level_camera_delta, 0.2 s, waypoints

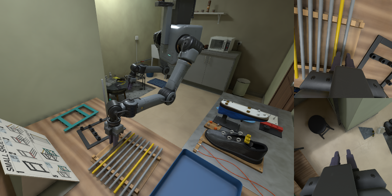R -159 599 1204, -28 96 -10, -51 -6 86, 24. L -164 586 510, -8 99 -11, -83 0 55, 18. Base. Camera 644, 2 51 86, 100 -3 0

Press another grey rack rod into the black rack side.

R500500500 L500500500500500500500 B500500500
